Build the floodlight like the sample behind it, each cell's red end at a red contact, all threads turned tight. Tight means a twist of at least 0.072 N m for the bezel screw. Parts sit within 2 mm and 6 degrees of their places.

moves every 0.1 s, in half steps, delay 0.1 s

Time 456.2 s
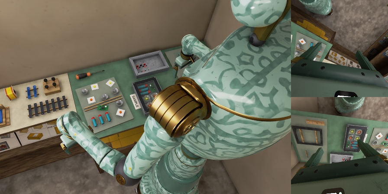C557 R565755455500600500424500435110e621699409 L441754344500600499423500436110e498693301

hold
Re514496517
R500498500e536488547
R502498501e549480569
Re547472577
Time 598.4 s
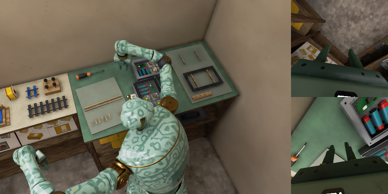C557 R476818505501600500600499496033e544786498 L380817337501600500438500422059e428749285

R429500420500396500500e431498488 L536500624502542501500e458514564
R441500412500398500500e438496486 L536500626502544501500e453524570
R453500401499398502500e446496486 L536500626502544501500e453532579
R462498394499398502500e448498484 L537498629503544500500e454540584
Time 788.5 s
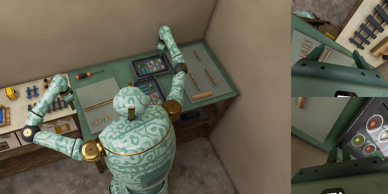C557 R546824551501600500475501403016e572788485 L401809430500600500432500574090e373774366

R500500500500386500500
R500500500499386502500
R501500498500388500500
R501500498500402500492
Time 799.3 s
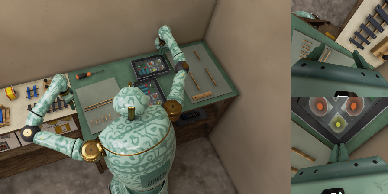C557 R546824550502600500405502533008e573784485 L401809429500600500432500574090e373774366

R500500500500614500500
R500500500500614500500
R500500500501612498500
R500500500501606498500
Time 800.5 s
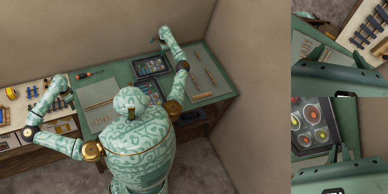C557 R546824551502600500458501591015e574781485 L401809430500600500432500574090e373774366

R503500500500386500500
R501500498500386500500
R501500498498386499500
R500500497498388499500
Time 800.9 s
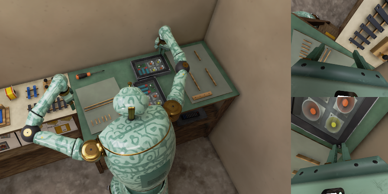C557 R546824551502600500405501532015e574783485 L401808430500600500432500574090e373774366

R501500498500388500500
R501500498500386500500
R501500498500386500500
R500500497498386499500
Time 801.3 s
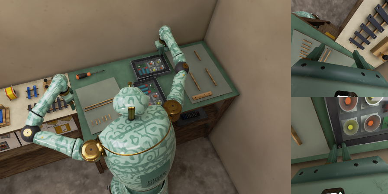C557 R547824551501600501412501452015e573785485 L401809430500600500432500574090e373774366

R500500497498388499500
R500500500500386500500
R503500500500386500500
R501500498500388500500
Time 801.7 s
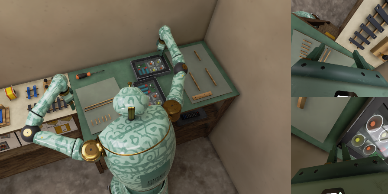C557 R546824551501600500475501403016e572788485 L401809430500600500432500574090e373774366

R501500498500388500500
R500500500500386500500
R500500500500386500500
R501500498500402500492
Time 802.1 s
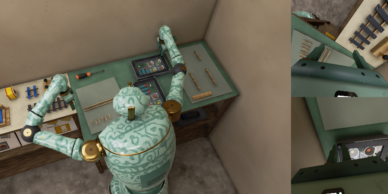C557 R546824551501600500554499416016e570790486 L401809429500600500432500574090e373774366

R501500498500478500500
R498500499500560500500
R500500500500604500500
R500500500500614500500
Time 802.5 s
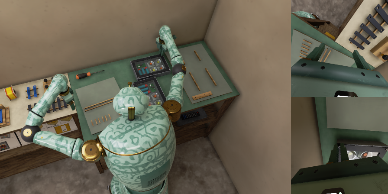C557 R547824551501600500553499415008e570791486 L401808430500600500433500574090e373774366

R500500500500616500500
R500500500500614500500
R500500500500614500500
R500500500501614498500
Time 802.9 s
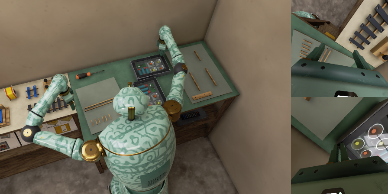C557 R547824551501600500474500404008e572788485 L401809429500600500432500574090e373774366

R500500500501612498500
R500500500500612500500
R500500500500614500500
R500500500500614500500
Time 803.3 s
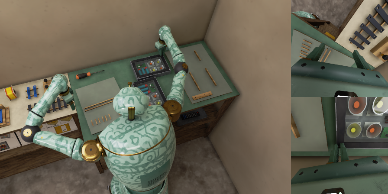C557 R546824551502600500412501453008e573786485 L401809429500600500432500574090e373774366

R500500500501614498500
R500500500501614498500
R500500500502612501500
R500500500502612501500
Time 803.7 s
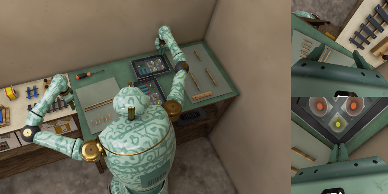C557 R546824551502600500406502533008e573784485 L401808429500600500432500574090e373774366

R500500500501614498500
R500500500501614498500
R500500500500614500500
R500500500500604500500
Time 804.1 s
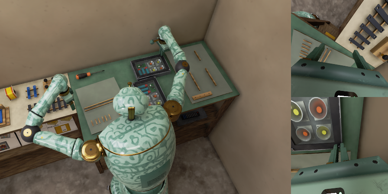C557 R546824551502600500460501592008e573782485 L401809429500600500432500574090e373774366

R500500500500568500500
hold
hold
hold
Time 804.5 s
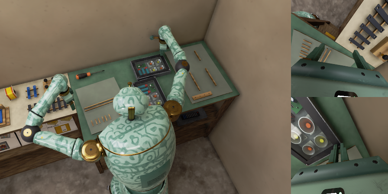C557 R546824551502600499499501600008e573780485 L401809429500600500432500574090e373774366

R501500498502454501507
R501500498502408501500
R503500500500388500500
R502500501500388500500e497504500
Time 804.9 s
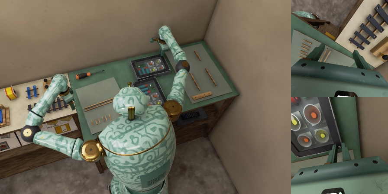C557 R546824550502600500459501591015e574781485 L401809429500600500432500574090e373774366

R500500500500386500500
R501500498500386500500
R501500498500386500500
R500500497500386500500
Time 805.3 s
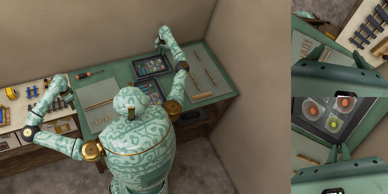C557 R547824551502600500405501532015e573783485 L401809430500600500432500574090e373774366

R500500497500386500500
R501500498498388499500
R501500498498388499500
R501500498500386500500
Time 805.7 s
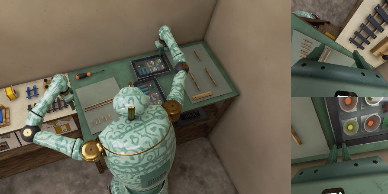C557 R547824551502600500412502453015e573785485 L401809430500600500432500574090e373774366

R500500497500386500500
R501500498500388500500
R501500498500386500500
R501500498500386500500
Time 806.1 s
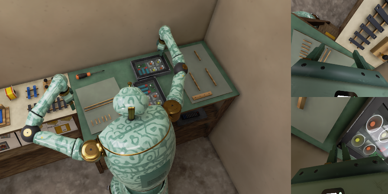C557 R546824551501600500474500403016e572788485 L401809430500600500432500574090e373774366

R500500500500388500500
R500500500500386500500
R500500500500386500500
R500500500500402500492
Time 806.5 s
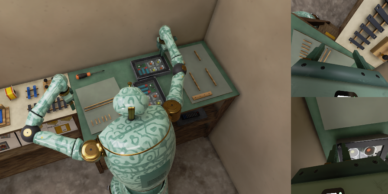C557 R546824550501600500554499416015e570790486 L401809429500600500432500574090e373774366

R501500498500478500500
R501500498501560498500
R501500498501604498500
R501500498500614500500
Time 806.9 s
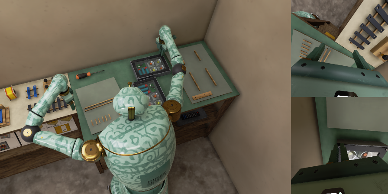C557 R546824551501600500553499415008e570791486 L401809430500600500432500574090e373774366

R500500500500616500500
R500500500500616500500
R500500500500614500500
R501500498500614500500
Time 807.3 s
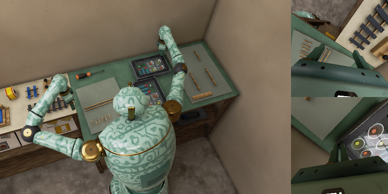C557 R546824551501600500473500404008e571788485 L401809429500600500433500574090e373774366

R501500498500612500500
R501500498500612500500
R500500500500612500500
R500500500501614498500
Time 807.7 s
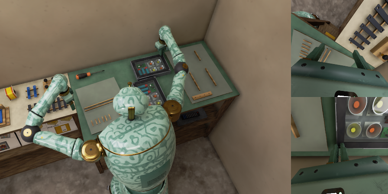C557 R546824551501600500412501453008e573786485 L401809429500600500432500574090e373774366

R500500500501614498500
R501500498500614500500
R501500498500614500500
R501500498500612500500
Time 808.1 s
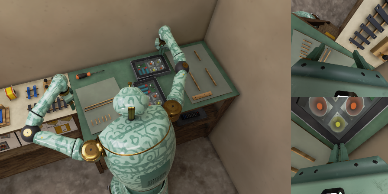C557 R546824551502600500406502533008e573784485 L401809430500600500432500574090e373774366

R500500500500612500500
R500500500500614500500
R501500498501614498500
R501500498501606498500
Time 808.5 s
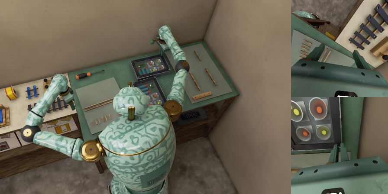C557 R546824551502600499460501592008e573782485 L401809429500600500432500574090e373774366

R501500498500568500500
R501500498500526500500
hold
hold
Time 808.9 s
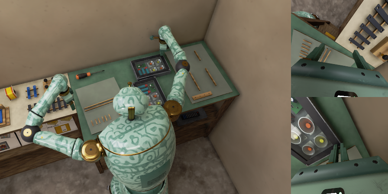C557 R546824551502600500499500600008e574780485 L401809430500600500432500574090e373774366

R501500498500454500507
R501500498500408500500
R501500498500388500500
R501500498500386500500e499506502
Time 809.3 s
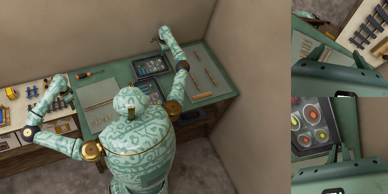C557 R546824551502600500459501591015e574781485 L401809430500600500432500574090e373774366

R501500498500386500500
R501500498500386500500
R500500500498386499500
R500500500498388499500
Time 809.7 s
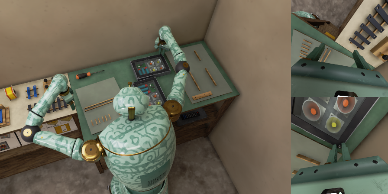C557 R547824551502600501405501532015e574783485 L401809430500600500432500574090e373774366

R500500497499388502500
R500500497500386500500
R501500498500386500500
R500500500498386499500
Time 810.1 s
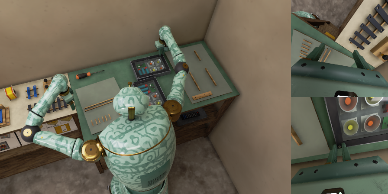C557 R546824551501600501412501453015e573786485 L401808430500600500432500574090e373774366

R501500498498386499500
R501500498500386500500
R500500497500386500500
R500500497500386500500
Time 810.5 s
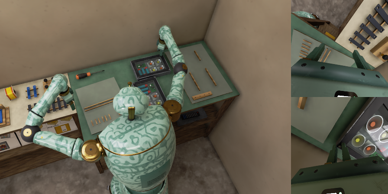C557 R547824551501600500475500403015e572788485 L401809430500600500433500574090e373774366

R498500499500386500500
R500500500499388502500
R500500500499388502500
R500500500500402500485
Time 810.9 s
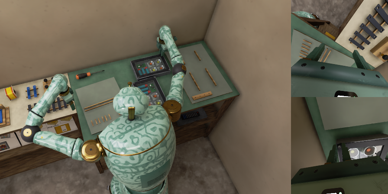C557 R546824551501600499553499415015e570790486 L401809429500600500432500574090e373774366

R498500499500480500500
R501500498500566500500
R501500498500612500500
R501500498501620498500
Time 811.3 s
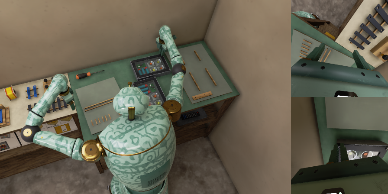C557 R546824551501600500551499414008e570790486 L401809430500600500432500574090e373774366

R500500500500622500500
R500500500500622500500
R500500500500620500500
R500500500500620500500
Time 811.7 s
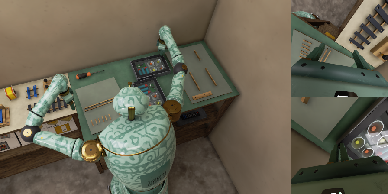C557 R547824551501600500466500406008e571788485 L401809429500600500432500574090e373774366

R500500500500620500500
R500500500500622500500
R500500500501622498500
R500500500501620498500
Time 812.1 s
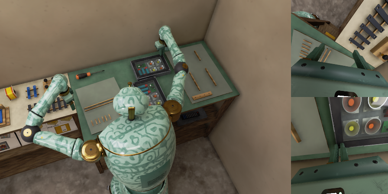C557 R546824551501600500406501465008e573786485 L401809429500600500432500574090e373774366

R500500500500620500500
R500500500500614500500
R500500500500572500500
R500500500501528498500
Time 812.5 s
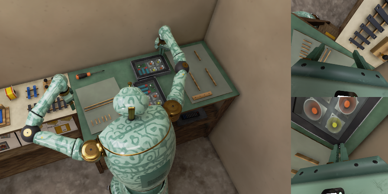C557 R546824551501600500410501544008e573784485 L401809429500600500432500574090e373774366

hold
hold
R501500498500452500510
R501500498500402500508
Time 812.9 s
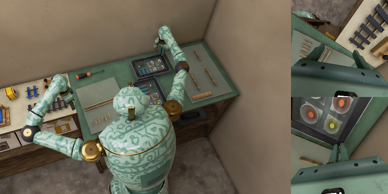C557 R546824551502600500411502546010e573783485 L401809430500600500432500574090e373774366

R502500501500380500500
R501500498498380499500e496504502
R501500498500380500500
R501500498500380500500
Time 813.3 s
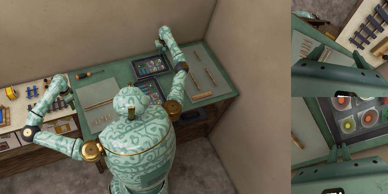C557 R546824551502600500407502464016e573785485 L401809430500600500432500574090e373774366

R501500498500380500500
R501500498498378499500
R501500498498378499500
R501500498500380500500
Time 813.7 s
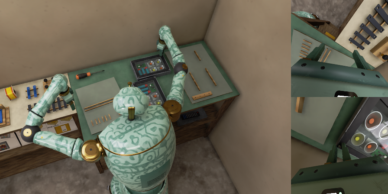C557 R547824551501600500468500405016e572787485 L401808429500600500432500574090e373774366

R498500499500380500500
R498500499500380500500
R500500500499380502500
R501500498499388502484
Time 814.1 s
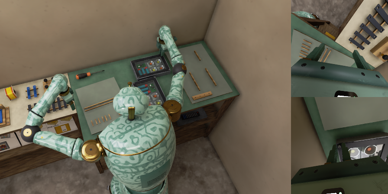C557 R546824551501600500551499414016e570790485 L401809430500600500432500574090e373774366

R501500498500428500500
hold
R501500498500496500500
hold
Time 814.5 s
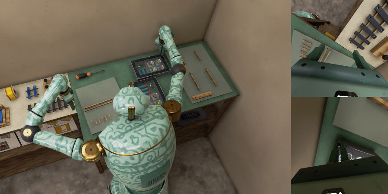C557 R546824551501600499582499443008e569791486 L401809430500600500432500574090e373774366

hold
R501500498500532500500
R501500498500564500500
R501500498500580500500
R501500498501582498500
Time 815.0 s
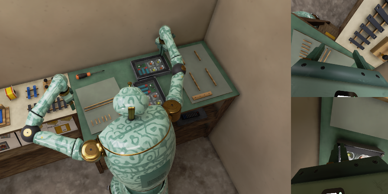C557 R546824551501600499568499427008e570790486 L401809430500600500432500574090e373774366

R501500498501580498500
R500500500500580500500
R500500500500580500500
R501498498500494500500
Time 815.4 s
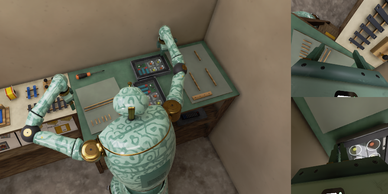C557 R546824551501600500516500401008e571789485 L401809429500600500432500574090e373774366

R501498498500460500500
hold
hold
hold
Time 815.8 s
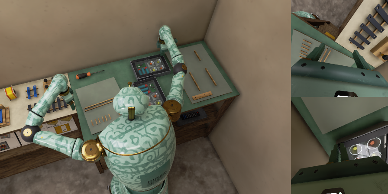C557 R546824551501600500519500402008e571789485 L401809430500600500432500574090e373774366

R500498500500540500500
R500498500500578500500
R501498498500596500500
R500498500500598500500
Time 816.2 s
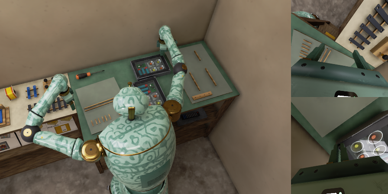C557 R546824551501600500493500400008e571788485 L401808430500600500433500574090e373774366

R500498500501598498500
R500498500501592498500
R501498498502558501500
R501500498502524501500
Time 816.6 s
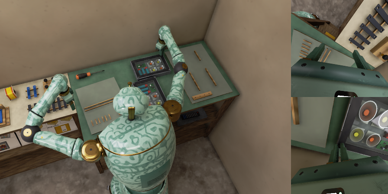C557 R546824551502600500431501428008e572786485 L401809430500600500432500574090e373774366

hold
hold
R501500498498530499500
R501500498500556500510
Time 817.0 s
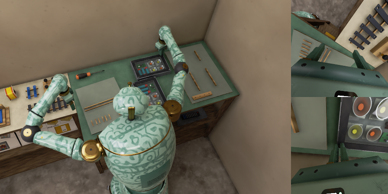C557 R546824551501600501424501435008e573786485 L401809430500600500432500574090e373774366

R501500498500546500500
hold
hold
R498496499
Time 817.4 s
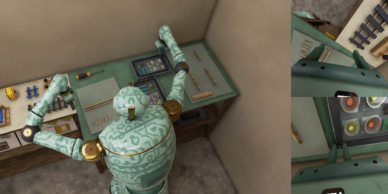C557 R547824551502600500409502459018e573785485 L401809430500600500433500574090e373774366

R498476499
R498450496500500500540
R496422486500502500540
R492408472500502500540
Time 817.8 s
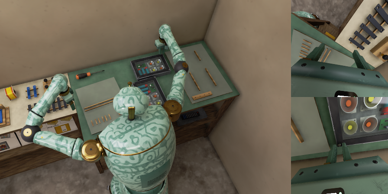C557 R546819550502600500409501459026e572783485 L401809430500600500432500574090e373774366

R488412456500502500537
R483430440500504500500e541456480
R476458424500506500500e556464475
R474482414499506502500e563472470
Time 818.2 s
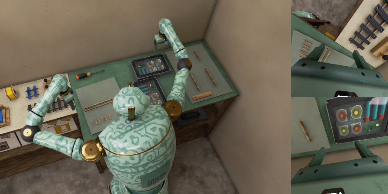C557 R544802542502600501408502461094e577774483 L401809430500600500432500574090e373774366

R475498418497506500500
R478500434
R486498459497502503500
R496500483
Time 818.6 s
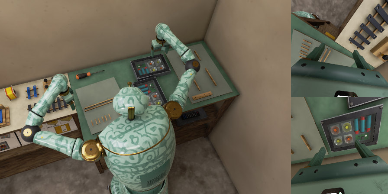C557 R539800527502600501407503464094e587770478 L401809430500600500432500574090e373774366

hold
hold
hold
hold
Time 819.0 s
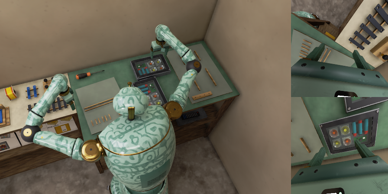C557 R538800525501600500406501465094e588770477 L401809430500600500432500574090e373774366

hold
hold
hold
hold
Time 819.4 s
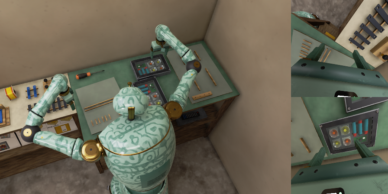C557 R538800525501600500406501465094e588770477 L401809430500600500432500574090e373774366

hold
hold
